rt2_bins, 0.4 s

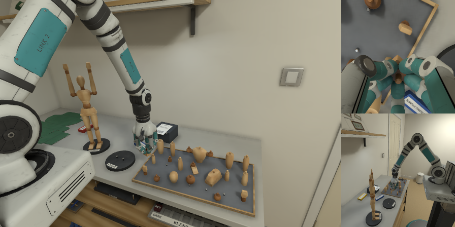R 493 -99 115, 0 0 -100, 60 80 -1, 15, tips 0 -15 147, 14 -5 147, 9 13 146, -9 12 147, -14 -5 147. Camera -141 -408 600, 88 26 -41, 26 -96 -4

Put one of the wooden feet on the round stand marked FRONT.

0 131 147 126 128 129 186 255 128 128 128 128 128 128 128 128 128 128 128 128 128 128 128
